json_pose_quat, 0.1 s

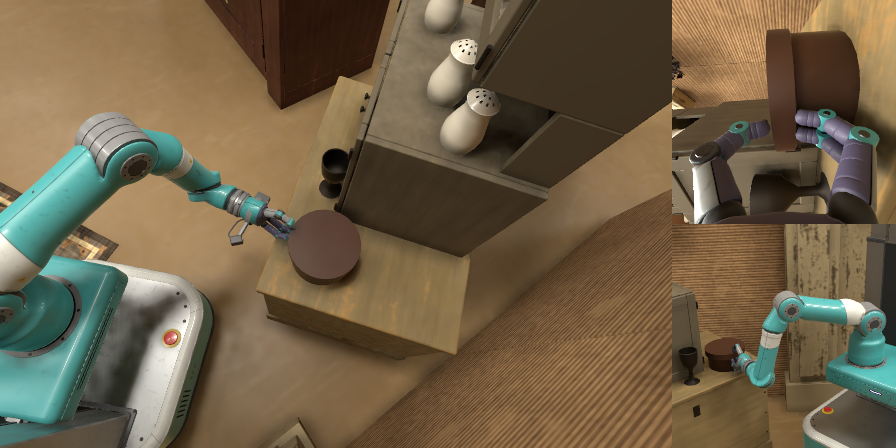R 325 -425 68, -27 -96 -4, 2 4 -100, 22, tips 0 -20 108, 10 16 109, -10 17 109. Camera 35 -471 823, 40 -5 -92, 16 -98 12
{"arm": {"position": [0.325, -0.425, 0.068], "rotation": [0.091, -0.100, -0.714, 0.687], "gripper": 0.022, "thumb": [0.000, -0.020, 0.108], "index": [0.010, 0.016, 0.109], "middle": [-0.010, 0.017, 0.109]}}

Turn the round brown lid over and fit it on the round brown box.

{"arm": {"position": [0.328, -0.414, 0.075], "gripper": 0.047, "thumb": [0.000, -0.033, 0.110], "index": [0.010, 0.034, 0.113], "middle": [-0.010, 0.036, 0.113]}}
